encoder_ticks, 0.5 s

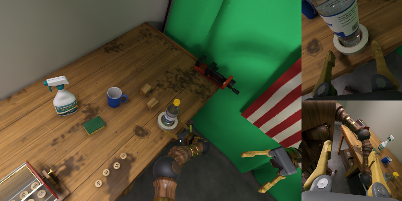R joints 146 56 44 122 11 -52 85, 329 -89 378, -23 93 -30, 96 27 10, 100. L joints 87 -6 56 61 46 75 117, 652 46 34, 72 40 -57, 48 -88 0, 100. Torso joints 510. Camera 170 371 1005, 55 -17 -82, -6 -98 17
3711,2689,2552,3431,2177,1460,3010,100,3043,1983,2688,2737,2571,2902,3377,100,510

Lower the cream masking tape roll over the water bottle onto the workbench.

3711,2689,2552,3431,2177,1460,3010,100,3138,2007,2735,2878,2619,2997,3388,100,510
